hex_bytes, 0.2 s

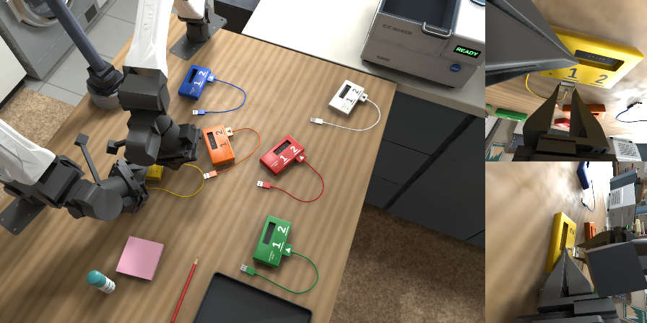R -210 772 414, 65 51 56, 46 -86 24, 0. L -144 780 418, 36 93 -5, 10 2 100, 25. Camera 1680, 1 88 48, 100 -2 0

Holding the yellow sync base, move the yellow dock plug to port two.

7FF7FC800800800800FFF5F48208AC7B06E6741BB8
